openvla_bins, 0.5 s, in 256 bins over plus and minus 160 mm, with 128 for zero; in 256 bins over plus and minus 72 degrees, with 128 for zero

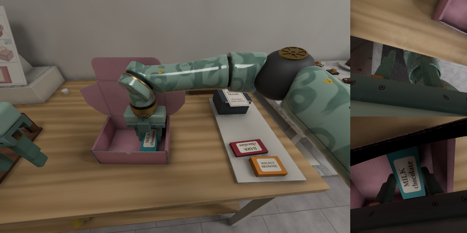R -84 70 469, 0 72 69, 100 1 -1, 51. L -288 84 262, 0 71 70, 99 -10 10, 50. Base. Head -8 44. Camera 1219, 0 -72 -70

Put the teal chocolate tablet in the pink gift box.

128 142 142 128 128 128 110 128 128 128 128 128 128 117 128 128 128 128 128
